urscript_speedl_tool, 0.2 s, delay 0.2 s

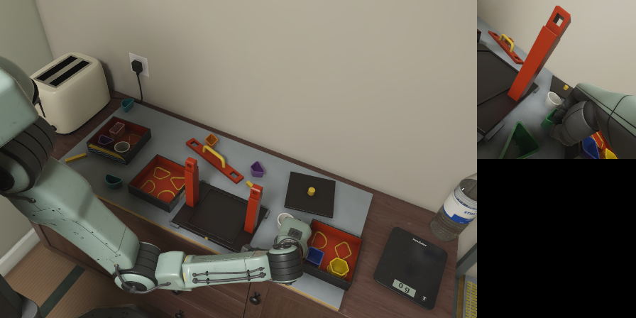R 200 955 576, 6 98 20, 39 -21 90, 0, tips 19 45 149, 22 64 150, 8 53 89, -13 48 79. Base. Camera 1798, 5 72 69, 100 -7 0

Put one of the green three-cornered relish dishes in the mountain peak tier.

speedl(in_tool([0.028, 0.090, -0.112, 0.00, 0.00, 0.00]), a=5)
rq_move(255)
set_thumb([0.000, 0.000, 0.000])
set_index([0.000, 0.000, 0.000])
set_middle([0.000, 0.000, -0.017])
set_ring([0.000, 0.000, -0.010])
set_base([0.000, 0.000, 0.00])
